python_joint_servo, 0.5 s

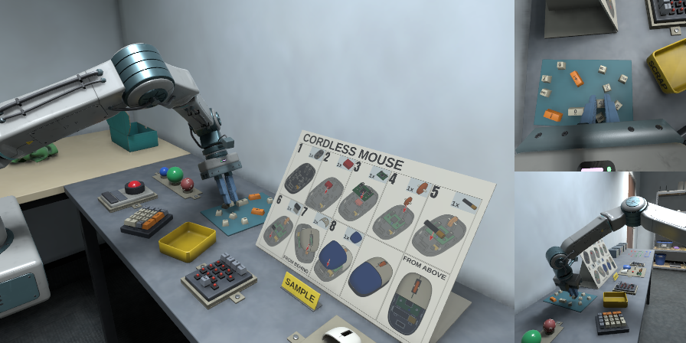R joints 23 66 52 85 101 -79 140, 647 -20 47, 2 -47 -88, -100 -5 0, 14. Torso joints 528. Camera 138 -791 505, 57 73 -38, 79 -62 -1
arm.servo_j([0.396, 1.153, 0.909, 1.485, 1.770, -1.375, 2.436])
arm.gripper.move(0.014)
torso.move(0.528)

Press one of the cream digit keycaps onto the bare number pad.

arm.servo_j([0.421, 1.114, 0.923, 1.524, 1.776, -1.371, 2.410])
arm.gripper.move(0.013)
